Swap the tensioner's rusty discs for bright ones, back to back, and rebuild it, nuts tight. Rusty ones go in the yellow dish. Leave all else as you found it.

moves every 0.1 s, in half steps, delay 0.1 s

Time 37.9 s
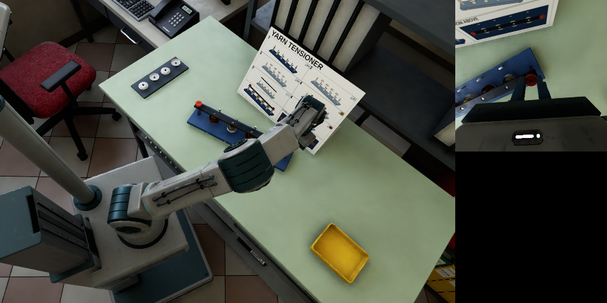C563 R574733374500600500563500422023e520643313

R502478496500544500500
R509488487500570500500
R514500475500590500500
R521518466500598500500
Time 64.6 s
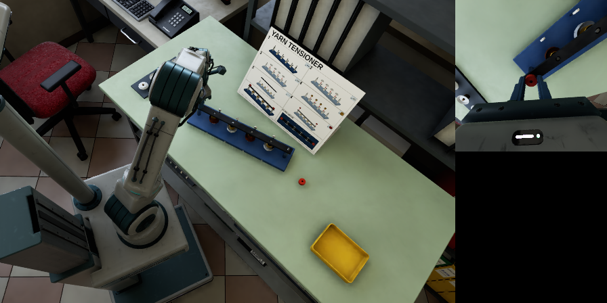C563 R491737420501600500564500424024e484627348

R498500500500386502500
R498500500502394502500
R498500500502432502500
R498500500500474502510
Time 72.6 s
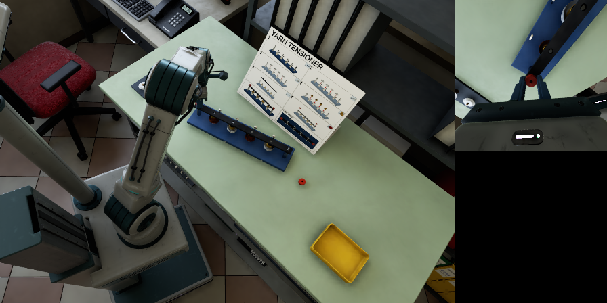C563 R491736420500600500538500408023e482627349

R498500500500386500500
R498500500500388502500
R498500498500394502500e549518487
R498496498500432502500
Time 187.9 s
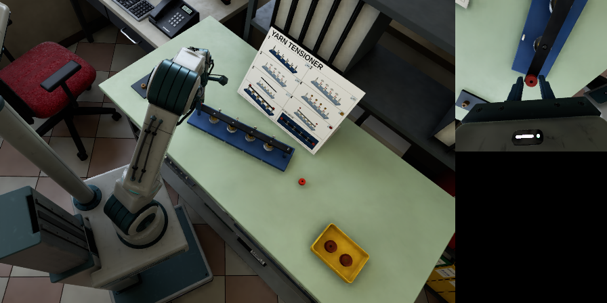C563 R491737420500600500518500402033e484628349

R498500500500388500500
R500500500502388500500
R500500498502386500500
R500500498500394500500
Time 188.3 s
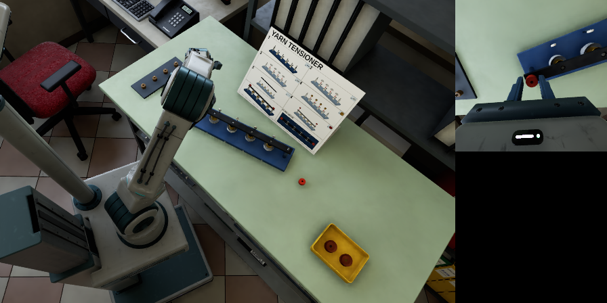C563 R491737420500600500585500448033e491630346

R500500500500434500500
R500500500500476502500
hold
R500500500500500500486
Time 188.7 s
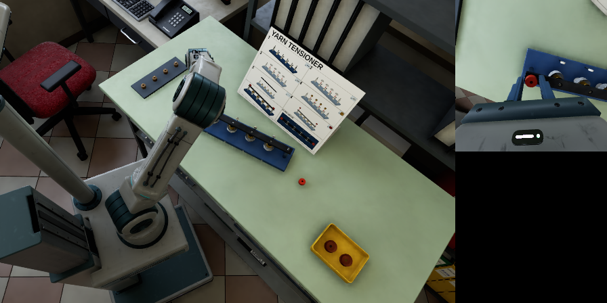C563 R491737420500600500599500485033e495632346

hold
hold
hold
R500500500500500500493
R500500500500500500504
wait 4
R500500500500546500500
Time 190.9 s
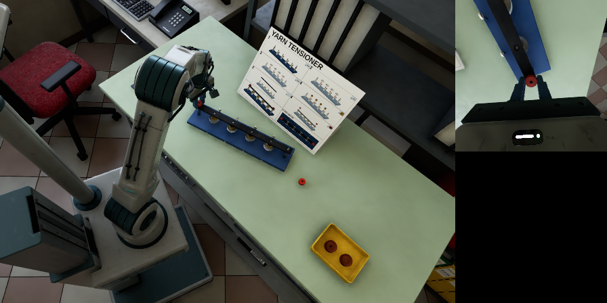C563 R491737419500600500416500446024e474626352

R500500502500614500500
R500500502500614500500
R500500502500614500500
R500500502500614500500
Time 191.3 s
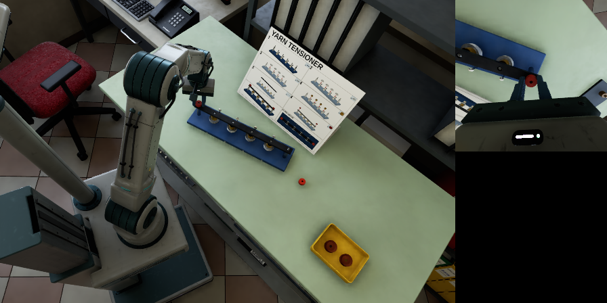C563 R491737419500600500404500527024e468625354

R500500502500612500500
R502500502500612500500
R502500502500614500500
R502500502500614500500
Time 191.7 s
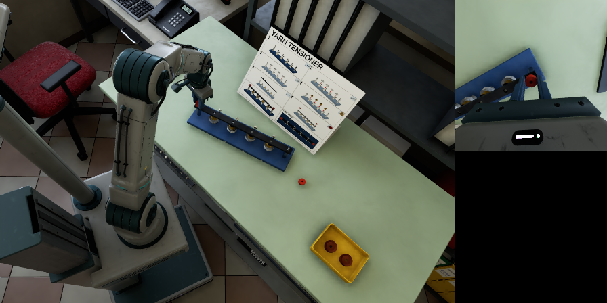C563 R491737419500600500455500589024e463625356

R502500502500614500500
R502500502500614500500
R502500502500614500500
R502500502498614500500e466506515
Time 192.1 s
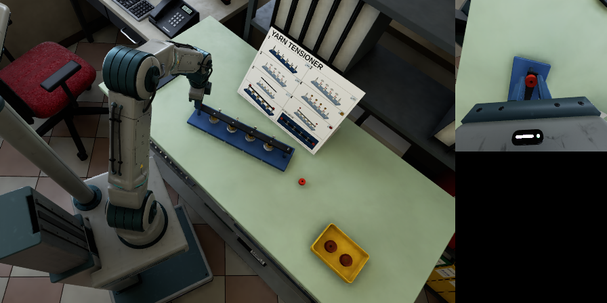C563 R490737419500600500537500593024e458626358

R502500500498614500500
R502500500500612500500
R502500500500612500500
R502500500500614498500
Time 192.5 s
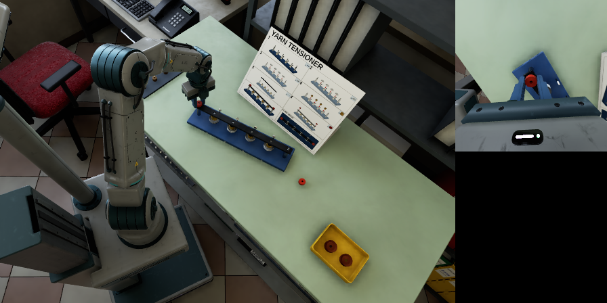C563 R490738420499600500593500536024e451627361

R502500500500614498500
R502500500498614500500
R502500500500606500500e458518522
R502500500500566498500
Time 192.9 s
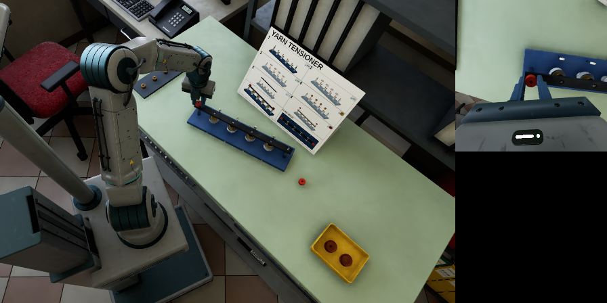C563 R490738419499600500590501456024e443630364

R502500502500524498510
R502500500500504500509
hold
hold
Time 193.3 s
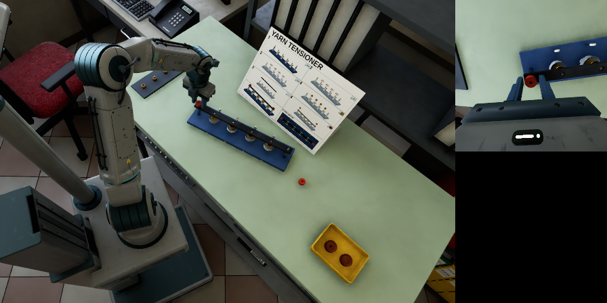C563 R491738420499600500584501446033e442630365

R498500500500490498500
R500500500500452500500
R500500500498412500500
R502500498500392500500
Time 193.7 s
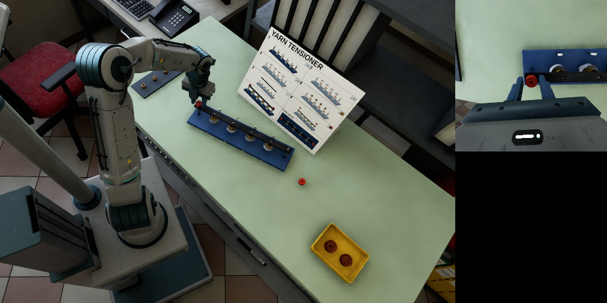C563 R491738420500600500597500476033e445629364

R500500500500386500500
R500500498500386500500
R500500500500386500500
R500500500500388502500
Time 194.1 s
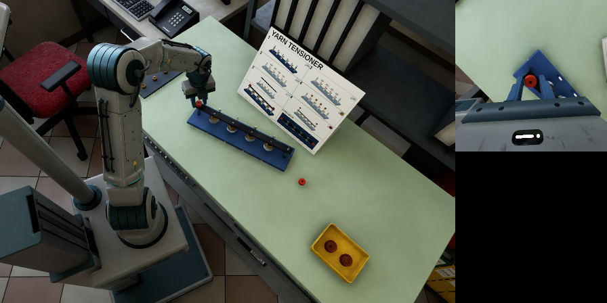C563 R491738420500600500582500557033e452627360

R500500500500388502500
R500500500500386500500
R498500500500386500500
R500500500500386500500
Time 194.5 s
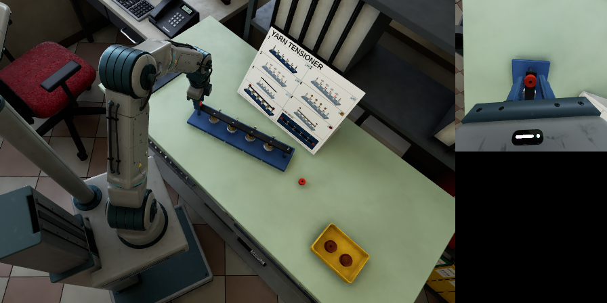C563 R490738420500600500513500599033e458626358

R502498500500388502500
R500498498500388502500e521498490
R500500498500386500500
R498500500500386500500
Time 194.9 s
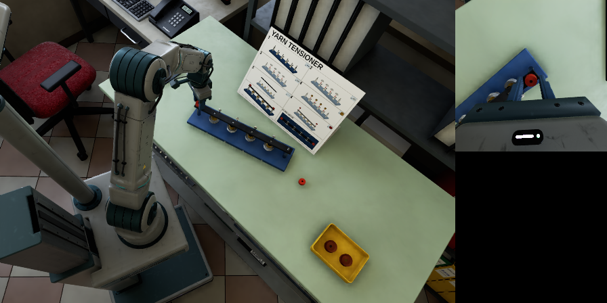C563 R491738420500600500435500576033e463625356

R500500500500386500500
R500500500500386500500
R500500500500388500500
R500500500500388502500
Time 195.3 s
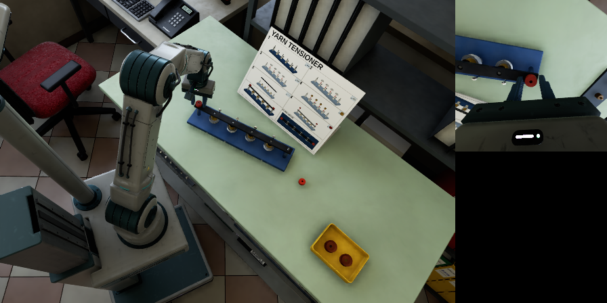C563 R491738420500600500400500503033e469625354

R500500498500386502500
R500500498500386500500
R500500500502386500500
R500500500502386500500
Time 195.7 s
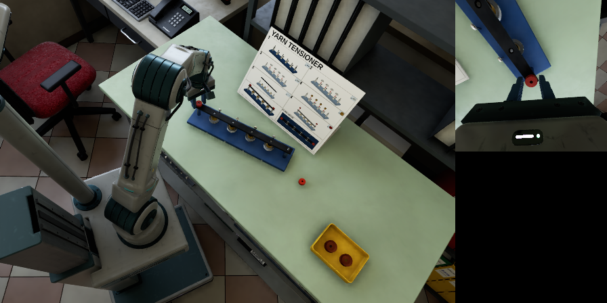C563 R491738420500600500431500427033e475626351

R500500500500388500500
R500500500500388500500e523504494
R500500500500386500500
R500500500500386500500
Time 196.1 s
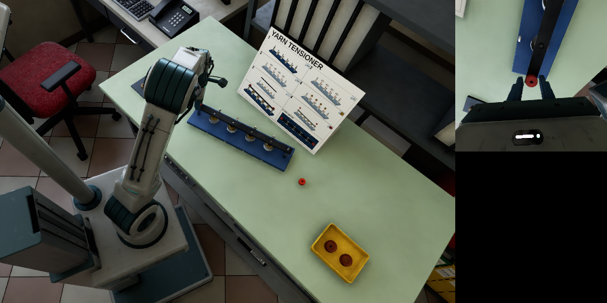C563 R491738420500600500508500400033e481627350

R500500500500386500500
R500500500502388502500
R500500498502388502500
R500500498502386500500
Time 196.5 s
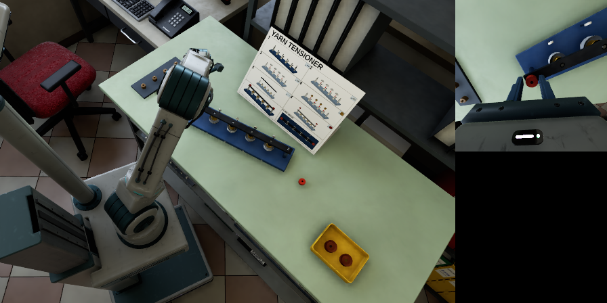C563 R491738420500600500579500439033e488629347

R500500500500394500500
R500500500500434500500
R500500500500476500500
R498498500500496500500
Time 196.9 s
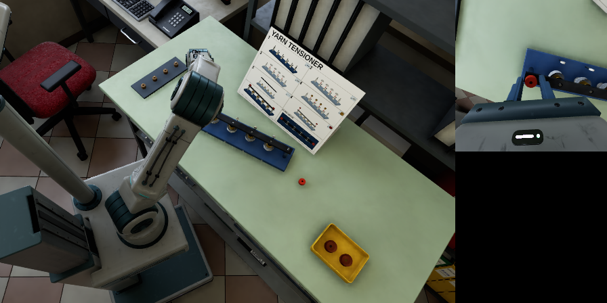C563 R491738420500600500599500485033e493631346

R500500500500500500486
hold
R500500500
hold
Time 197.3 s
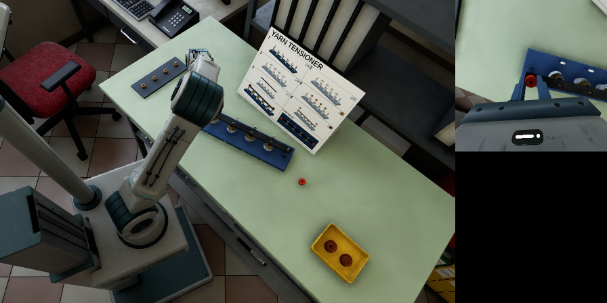C563 R491738420500600500599500485023e493631346

hold
R500500500500500500495
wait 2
R500500500500546500500
R500500500500594500500
R498500500500612500500
R498500500500612500500
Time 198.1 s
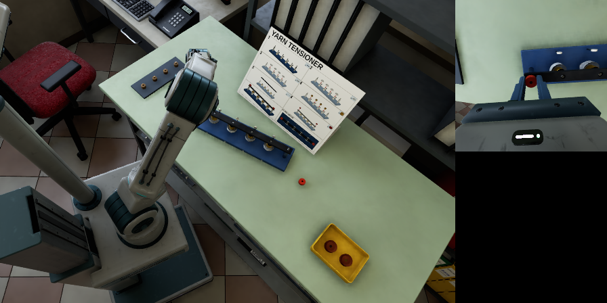C563 R491738420500600500577500437023e488629347

R498500500500614500500
R498500500498614500500
R498500500498614500500
R498500500500614500500
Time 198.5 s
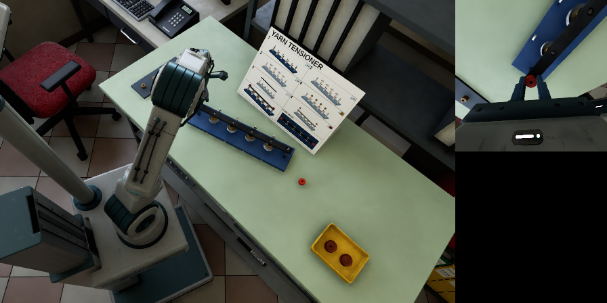C563 R491738419500600500505500400023e482627349

R498500500500614500500
R500500502498614500500
R500500502498612500500
R500500502500612500500
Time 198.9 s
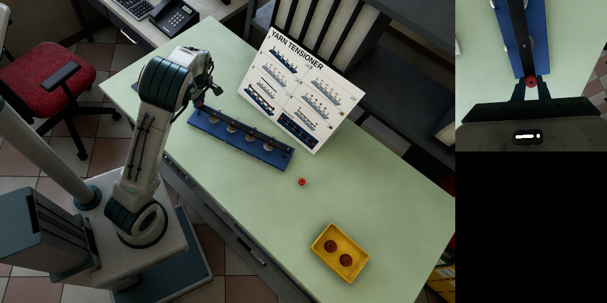C563 R491738419500600500429500430023e475626352

R500500502500614500500
R500500502500614500500
R500500502500614500500
R500500502500614500500
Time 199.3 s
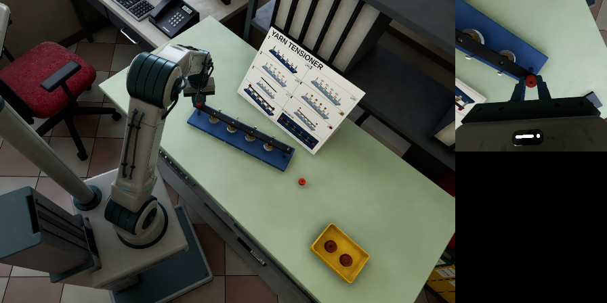C563 R491738419500600500400500506023e470625353

R500500502500614500500
R500500502500614500500
R502500502500614500500
R502500502500612500500
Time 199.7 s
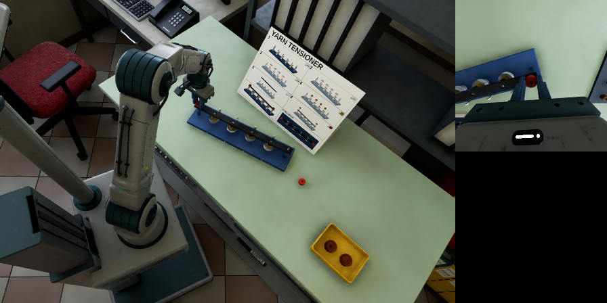C563 R490738419500600500438500578023e464625355

R502500502500612500500
R502500502500614500500
R502500502500614500500
R502500502500614500500
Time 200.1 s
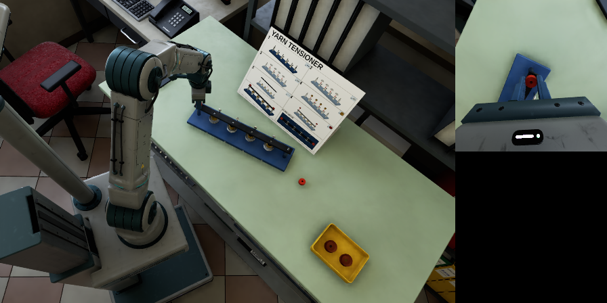C563 R490738419500600500516500599023e459626357

R502500500498614500500
R502500500498614500500e464508517
R502500500500614500500
R502500500500614498500
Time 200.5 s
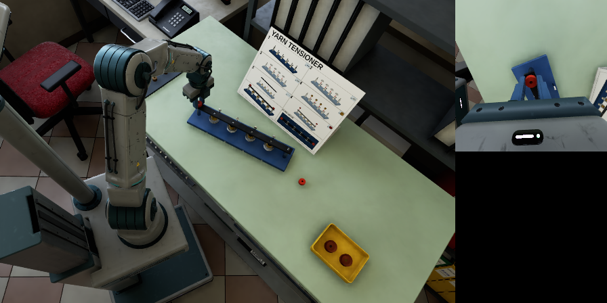C563 R490738420499600500584500554023e452627360

R502500500498614498500
R502500500498614500500
R502500500500612500500
R502500500500606500500e460516518
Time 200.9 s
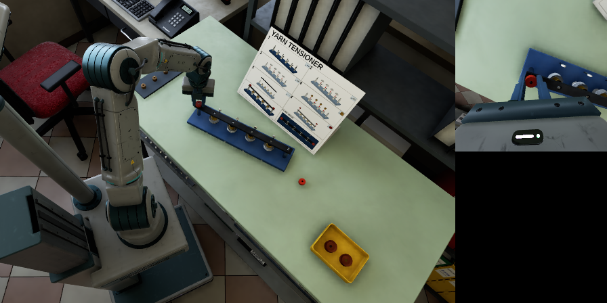C563 R491738420500600500596500474023e446629363

R502500500500568498500
R502500500500524498510
hold
R500500500
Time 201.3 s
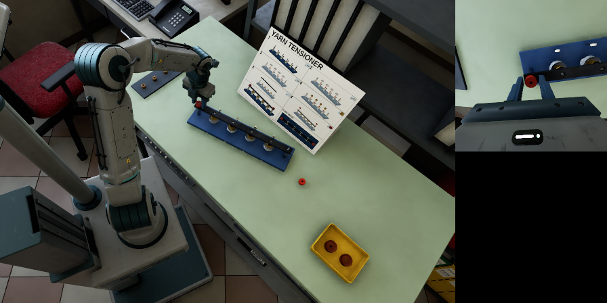C563 R491738420500600500584500446033e442631365

hold
R500500500500492500500
R500500498500454500500
R500500498500412500500
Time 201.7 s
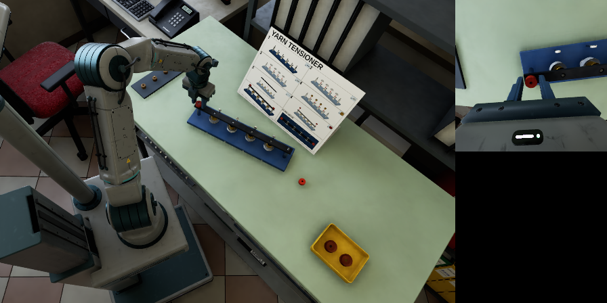C563 R491738420500600500591500458033e443630364

R500500498500390500500
R500500500500386500500
R500500500500386500500
R500498500500388500500
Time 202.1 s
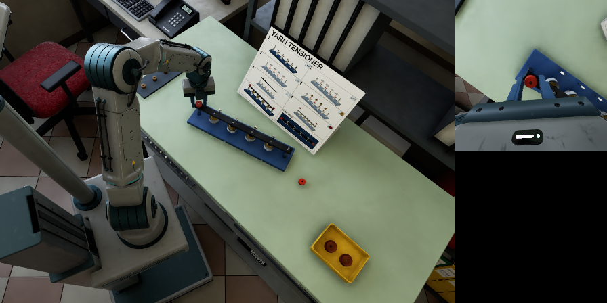C563 R491738420500600500592500538033e450628361

R500500500500388500500
R500500500500386502500
R500500498498386502500
R500500498500388500500
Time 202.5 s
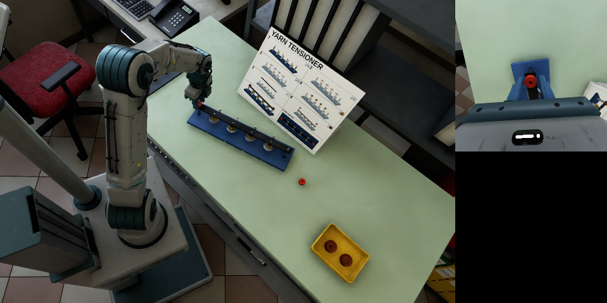C563 R491738420500600500533500594033e457626359

R498500500500388500500
R500500500500386500500
R500500500500386500500e521498492
R500498500500386500500
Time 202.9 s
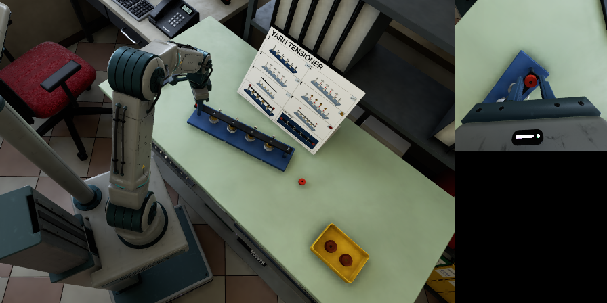C563 R491738420500600500452500588033e462626356

R498498500500386502500
R502500500500388502500
R502502500500388500500
R500500500500386500500
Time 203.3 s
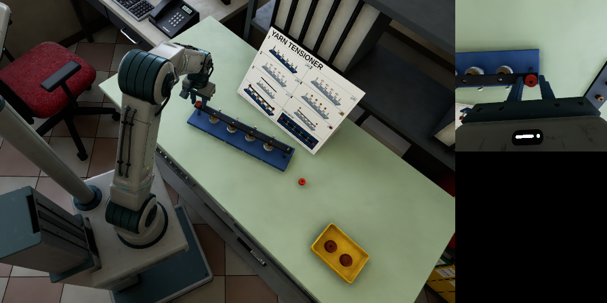C563 R491738420500600500403500524033e468626354

R498500500500386500500
R500500500500388500500
R500500498500388500500
R500498498500386502500
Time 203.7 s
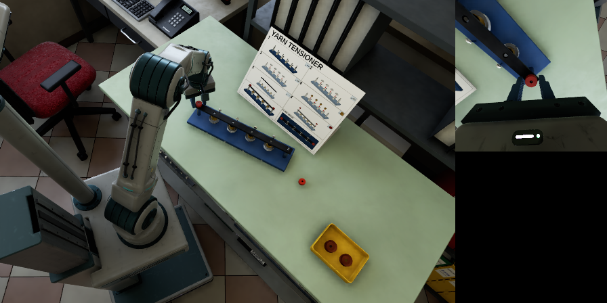C563 R491738420500600500417500444033e474626352

R500500500500386502500e523504492
R500500500502386500500
R498500500502386500500
R500500498500388500500
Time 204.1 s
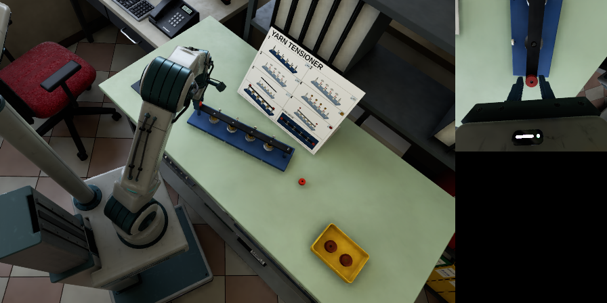C563 R491738420500600500487500401033e479627350

R500500500500388500500
R500500502500386500500
R500500500500386502500
R500500498500386502500
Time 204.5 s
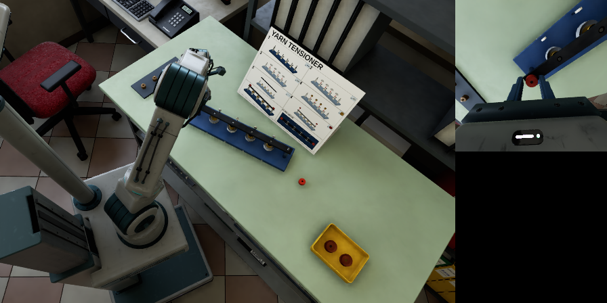C563 R491738420500600499565500424033e487629348

R500500500502388500500
R500500500502394500500
R500500500500434500500
R500500500500476500500
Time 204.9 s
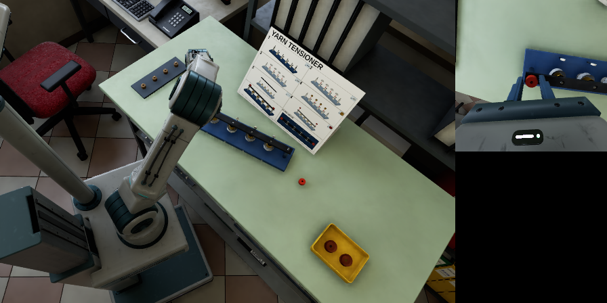C563 R491738420500600500599500484033e494632346

hold
R500500498500500500480
hold
hold
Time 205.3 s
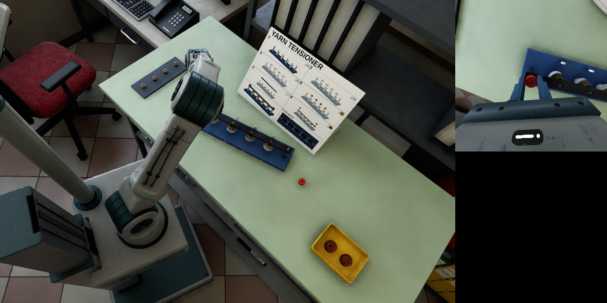C563 R491738420501600500599499485024e494632346

hold
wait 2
R500500500500546502500
R500500500500594502500
R500500500500614500500
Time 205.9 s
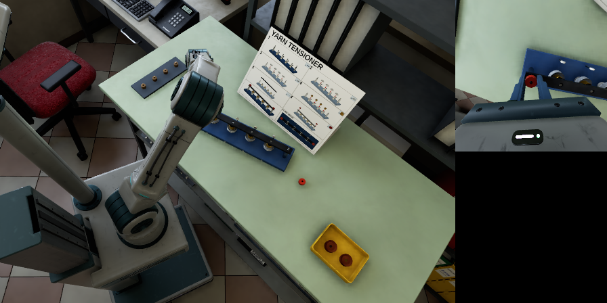C563 R491738420500600500593500464024e491630347

R498500500500614500500
R498500500500612500500
R498500500500612500500
R498500500500614500500
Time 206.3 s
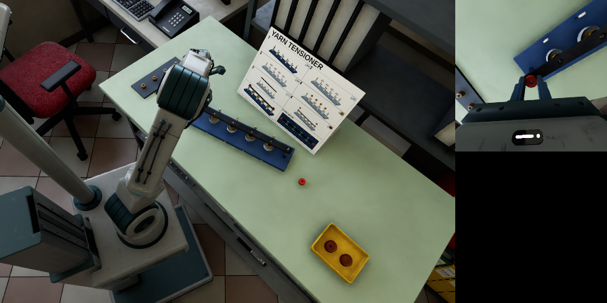C563 R491738420500600500536500407024e483628349

R500500500500614500500
R500500500498614500500
R500500502498614500500
R500500502498614500500
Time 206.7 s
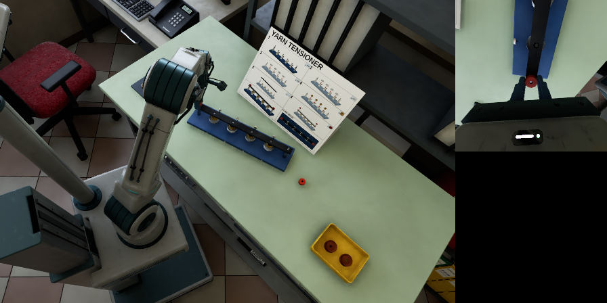C563 R491738419500600500454500411024e477626351

R500500502498612500500
R500500502500612500500
R500500502500614500500
R500500502500614500500
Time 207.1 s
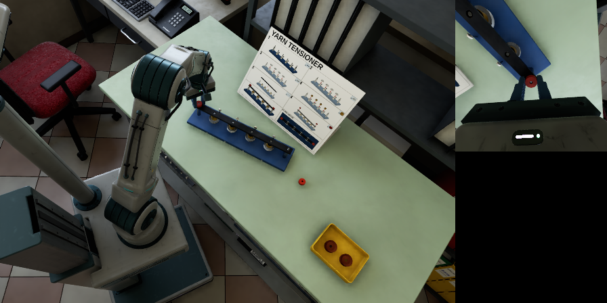C563 R491738419500600500403500474024e471626353

R500500502500614500500
R500500502500614500500
R500500502500614500500
R502500502500612500500
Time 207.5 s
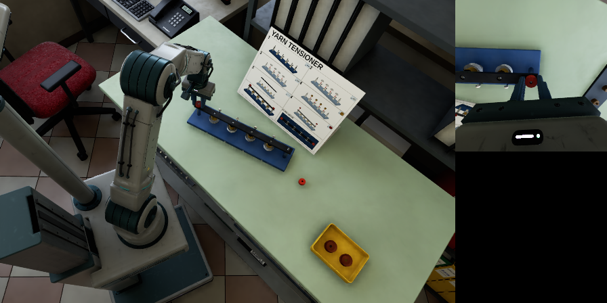C563 R491738419500600500417500555024e466625355

R502500502500612500500
R502500502500614500500
R502500502500614500500
R502500502500614500500
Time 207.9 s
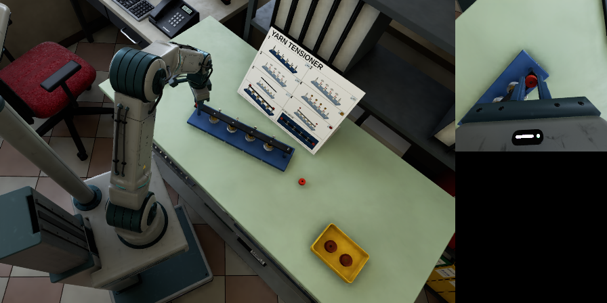C563 R490738419500600500485500599024e460626357

R502500502500610500500e466506515
R502500500500590500500
R502500500500570500500
R502500500500560500500
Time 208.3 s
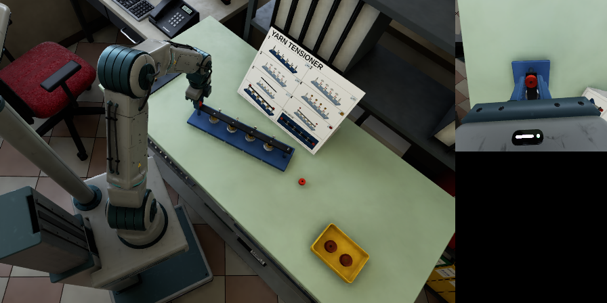C563 R490738420500600500554500584024e455627359

R502500500498558500500
R502500500498556500500
R502500500500554500500
R502500500500542500500
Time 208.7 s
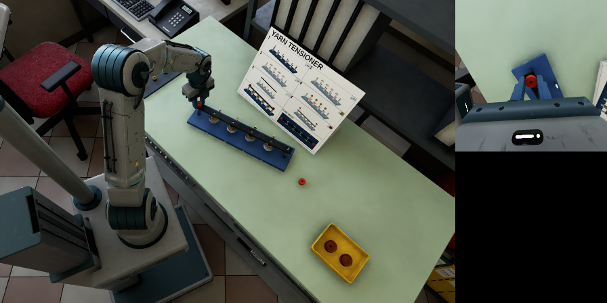C563 R490738420500600500583500556024e452627361

R502500500500530500500
R502500500500524500500
R502500500500522500500
R502500500500520500500
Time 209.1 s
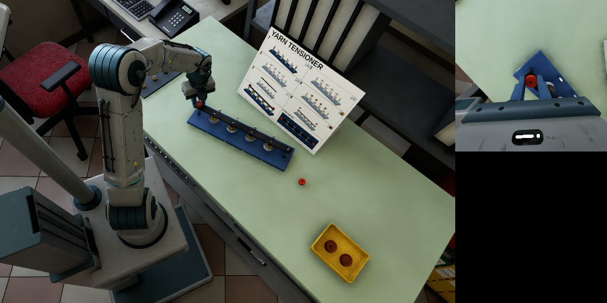C563 R491738419500600500593500537024e451628361

R502500502500520500500
R502500502500520498500
R502500500500520498500
R502500500500520500500
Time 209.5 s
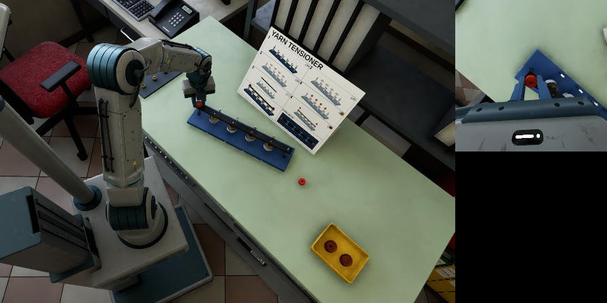C563 R490738420500600500597500523024e449628362

R502500500500518500500
R502500500500518500500
R502500500500520500500
R502500500500534500500
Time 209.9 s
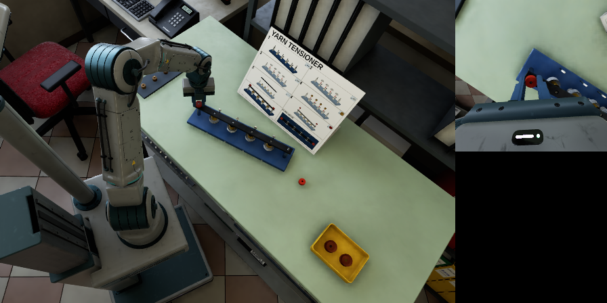C563 R490738420500600500600500509023e448629362

R502500500500550498500
R502500500500558498500
R500500500500490500500
hold
